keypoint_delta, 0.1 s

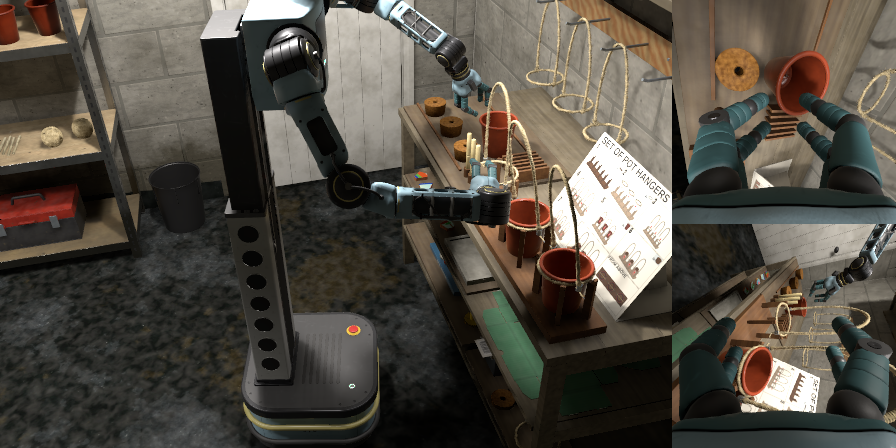R 274 919 1383, 1 38 92, 19 -91 38, 100, tips 19 -58 131, 19 58 131, -19 58 131, -19 -58 131. L 370 987 1938, 42 88 20, 80 -47 38, 30, tips 19 23 131, 19 -23 131, -19 -23 131, -19 23 131. Base. Camera 1931, -4 59 81, 100 7 0

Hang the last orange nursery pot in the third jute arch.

R500500500498504499500495502t500500500i500500500m500499500r500501500 L512533503502498504495502499t499500500i500500500m500500500r500500500 B500500500
